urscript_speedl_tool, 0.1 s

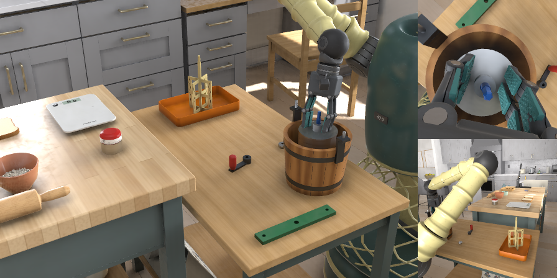R 295 806 1461, -17 95 -27, -84 0 54, 50. Camera 1010, -1 50 86, 100 2 0

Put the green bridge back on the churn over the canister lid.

speedl(in_tool([0.040, -0.002, -0.111, 0.00, 0.00, 0.00]), a=5)
rq_move(142)
